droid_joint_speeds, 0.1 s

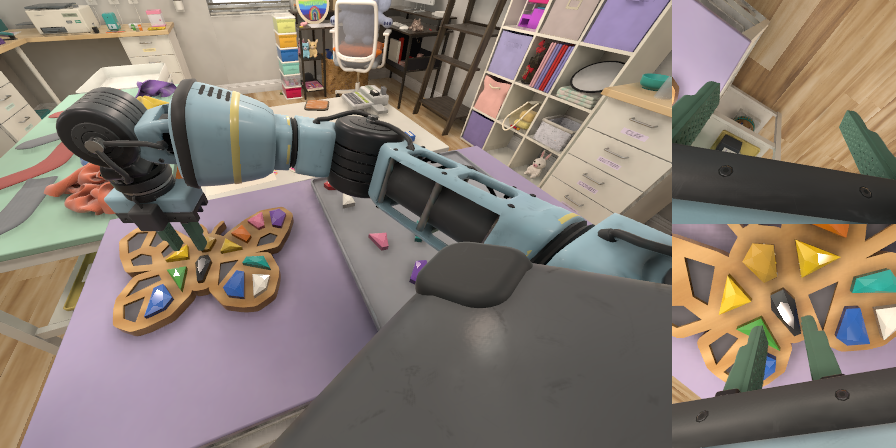R joints 117 14 -75 75 -99 103 102, 583 -58 92, 0 -1 -100, -67 -74 1, 32. L joints 15 126 40 110 128 -94 39, 414 335 286, 0 0 -100, 0 100 0, 110. Torso joints 329. Base. Head -43 46. Camera 198 -55 431, 51 -47 -72, -68 -73 0

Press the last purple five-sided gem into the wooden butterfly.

[0.00, -0.03, -0.01, -0.04, -0.01, 0.00, -0.01, 0.71, -0.01, -0.02, -0.01, -0.02, -0.01, 0.00, -0.02, 0.00, 0.000, 0.007, 0.012, 0.00, 0.00, 0.00]
